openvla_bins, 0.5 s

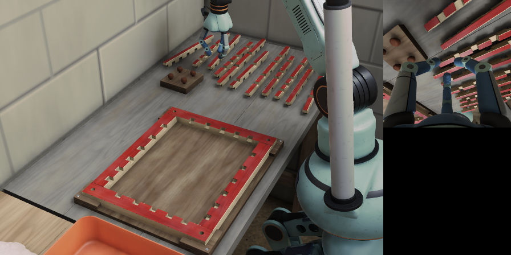R 86 -261 1763, -2 82 58, 100 0 2, 33, tips 0 -24 146, 21 12 146, -21 12 146. Base. Camera 889, 0 -82 -58

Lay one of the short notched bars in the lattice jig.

128 74 206 127 188 169 59 128 128 128 128 128 128 128 128 128 128 128 128
